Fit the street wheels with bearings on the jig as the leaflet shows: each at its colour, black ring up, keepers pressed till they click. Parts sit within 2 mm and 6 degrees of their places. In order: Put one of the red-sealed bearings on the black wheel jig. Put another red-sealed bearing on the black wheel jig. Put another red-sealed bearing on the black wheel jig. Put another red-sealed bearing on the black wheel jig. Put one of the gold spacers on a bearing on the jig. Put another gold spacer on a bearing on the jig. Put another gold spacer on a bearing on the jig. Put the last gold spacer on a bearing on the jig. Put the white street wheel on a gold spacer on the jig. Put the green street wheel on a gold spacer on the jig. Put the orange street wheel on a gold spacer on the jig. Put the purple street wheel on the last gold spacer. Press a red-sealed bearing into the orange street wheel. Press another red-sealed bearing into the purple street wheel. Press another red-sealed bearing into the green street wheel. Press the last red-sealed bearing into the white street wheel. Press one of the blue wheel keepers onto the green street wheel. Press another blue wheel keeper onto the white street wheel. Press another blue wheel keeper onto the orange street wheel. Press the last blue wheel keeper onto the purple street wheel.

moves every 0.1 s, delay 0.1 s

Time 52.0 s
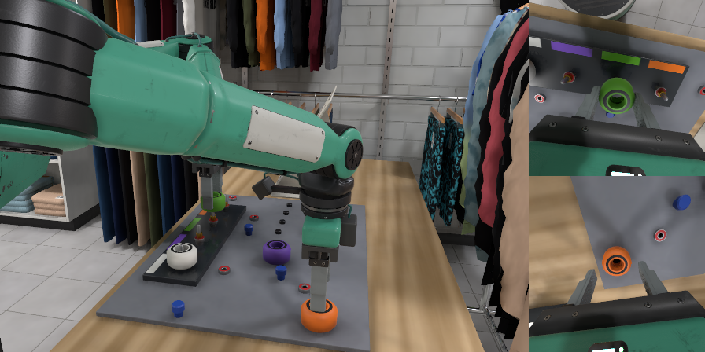C518 R522590393500600500522500598068e459504330 L474586475500600500521500598052e454511564

R499521501 L498516500
R499518500 L498512500
R499511500 L499508501
hold
R499501501
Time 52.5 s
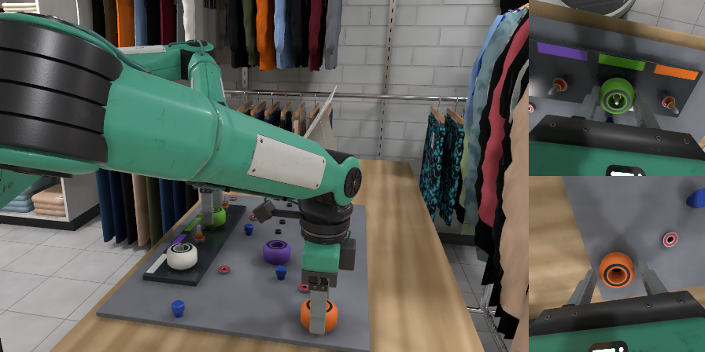C518 R522599393500600500522500598068e461509331 L474594475500600500521500598052e455514563

L499499500
hold
R499498500500500500460 L499499500500500500510
R499498500500500500460e502498503
R499499500500500500460
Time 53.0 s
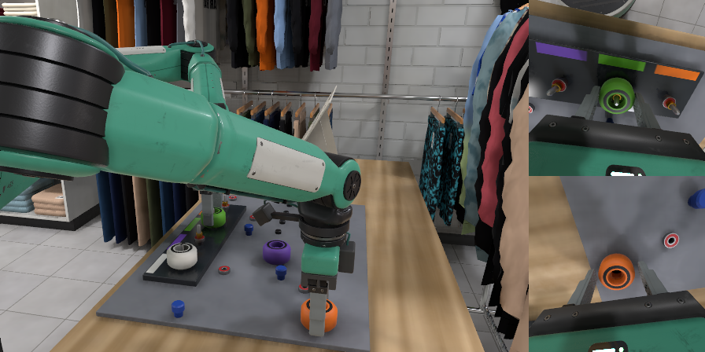C518 R522599393500600500522500598057e461509332 L474594475500600500521500598062e455514563

R499499501500500500490 L499500501
R499498501500500500490 L499499501
R498491503500500500490 L499491501
R496484507 L499481500
R490481521 L499473502
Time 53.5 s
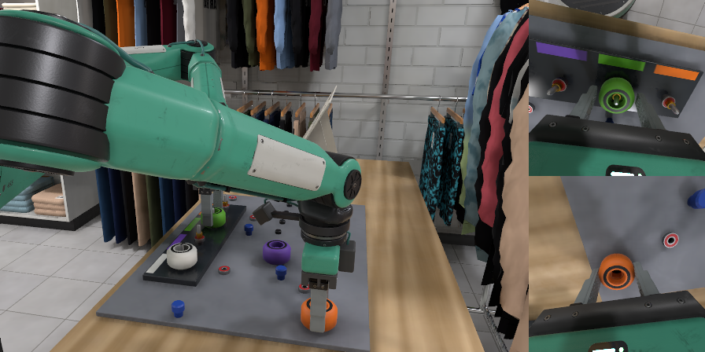C518 R522598393500600500522500598052e461507332 L474592475500600500521500598062e455512563

R484482535 L498471506
R480486545e512490522 L498476520
R478490550e514492526 L497482535
R477493551e515494529 L496487547
R478492551e515494531 L496489552500500500473
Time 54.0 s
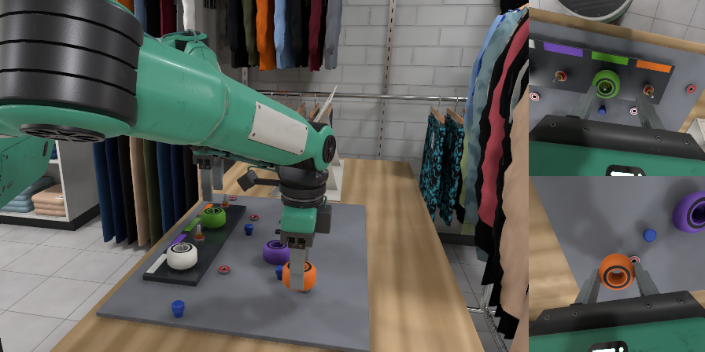C518 R515591411500600500522500598052e465503339 L474581483500600500521500598062e449508571

R478493550500500500500e515494534 L495492554500500500500
R478493550 L496491554
R478493549 L496491554
R478493549 L495491553e459501531
R478493549 L495492553e458500528
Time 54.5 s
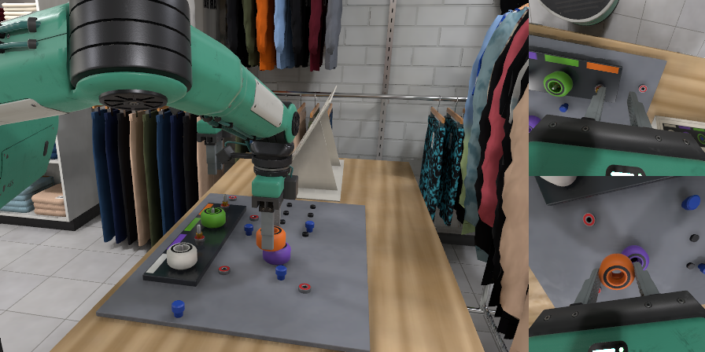C518 R504588437500600500522500598052e472499356 L472576510500600500521500598035e429507592

R477493549 L496491552
R478493549e508496543 L496492548
R478493549 L496494542
R478493548 L497499530
R478493548 L498503518
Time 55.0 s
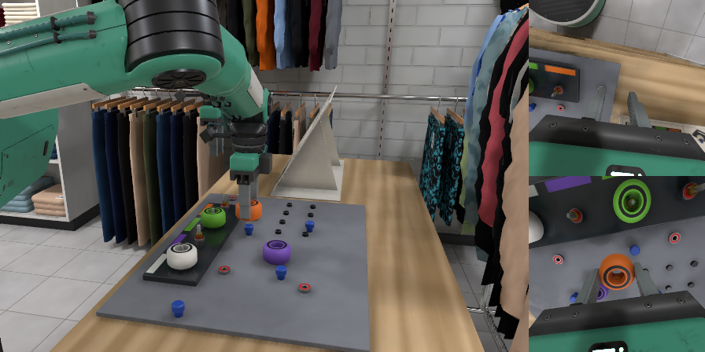C518 R492584466500600500522500598052e477497382 L471573538500600499521501598035e406509606

R479493548 L499502507
R478493548
R479494545e496499544 L499499499
R482495539
R487499527
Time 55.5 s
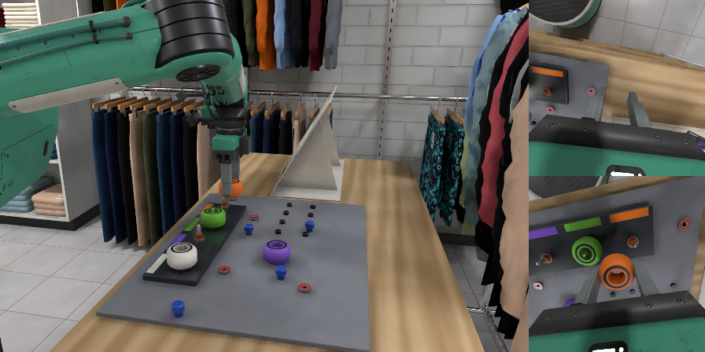C518 R483582489500600500522500598052e476497400 L470574541500600500521500598035e404510606

R492503516
R496503506
hold
hold
hold
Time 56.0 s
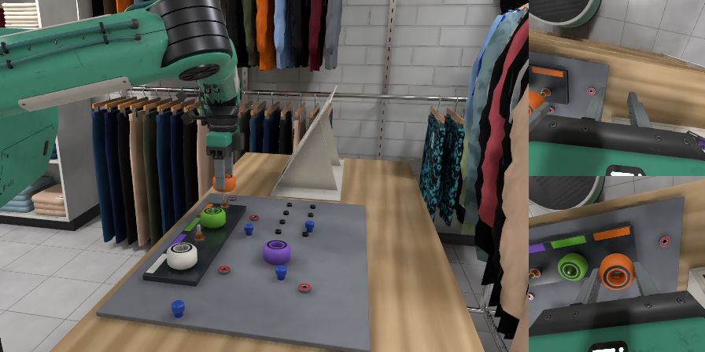C518 R479582497500600500522500598052e475498409 L470574541500600500521500598035e404510606

hold
R500499498 L500499498
R500499497 L500498498
hold
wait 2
R499504499
